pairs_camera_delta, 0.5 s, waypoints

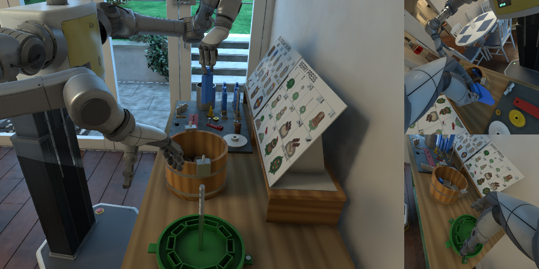R -119 84 670, -2 87 50, 79 -29 54, 104, tips 9 -10 133, 25 112 135, 6 113 135, -11 113 131. L 21 -234 1051, -1 86 50, 53 -42 73, 12, tips 15 -31 135, 17 -68 135, 7 -49 67, -11 -47 60. Base. Camera 1463, 2 -87 -50

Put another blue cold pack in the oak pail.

R: position x=+0 y=+0 z=+0 rotation rx=+0.0 ry=+0.0 rz=+0.0 thumb thumb_x=+0 thumb_y=+0 thumb_z=+0 index index_x=+0 index_y=+0 index_z=+0 middle middle_x=+0 middle_y=+0 middle_z=+0 ring ring_x=+0 ring_y=+0 ring_z=+0 | L: position x=-82 y=+99 z=-109 rotation rx=-0.5 ry=+12.9 rz=+7.3 grip=-12 thumb thumb_x=+0 thumb_y=-13 thumb_z=-4 index index_x=+2 index_y=+12 index_z=-4 middle middle_x=+0 middle_y=+0 middle_z=+0 ring ring_x=+0 ring_y=+0 ring_z=+0
